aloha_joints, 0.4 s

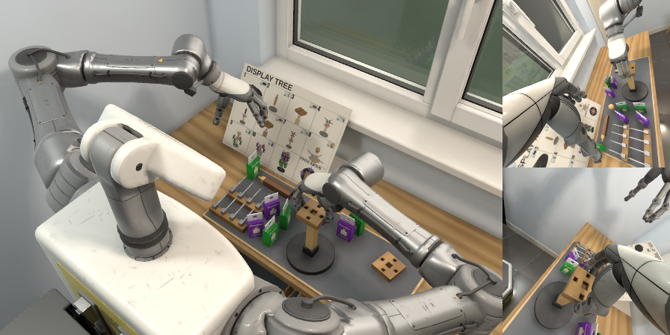R joints 56 37 -65 112 72 -58 -9, 537 28 206, -1 -1 -100, 2 100 -1, 61, tips 12 11 134, 26 88 135, 7 88 135, -12 47 60. L joints 51 85 -50 126 89 -50 3, 568 296 354, 0 0 -100, -64 77 0, 104, tips 9 10 133, 25 -112 135, 6 -113 135, -11 -113 131. Torso joints 865. Base. Camera -141 -380 1192, 51 47 -72, 63 -77 -5
[0.887, 1.478, -0.873, 2.193, 1.547, -0.867, 0.059, 1.00, 0.009, 0.010, 0.133, 0.025, -0.112, 0.135, 0.006, -0.113, 0.135, -0.011, -0.113, 0.131, 0.977, 0.644, -1.130, 1.959, 1.256, -1.020, -0.162, 0.58, 0.012, 0.011, 0.134, 0.026, 0.088, 0.135, 0.007, 0.088, 0.135, -0.012, 0.047, 0.060, 0.865, 0.000, 0.000, 0.000]

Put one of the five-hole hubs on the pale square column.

[0.887, 1.478, -0.873, 2.193, 1.546, -0.867, 0.060, 1.00, 0.009, 0.010, 0.133, 0.025, -0.112, 0.135, 0.006, -0.113, 0.135, -0.011, -0.113, 0.131, 0.943, 0.625, -1.154, 1.920, 1.226, -0.990, -0.195, 0.44, 0.013, 0.034, 0.131, 0.025, 0.075, 0.134, 0.007, 0.076, 0.132, -0.012, 0.047, 0.060, 0.865, 0.000, 0.000, 0.000]
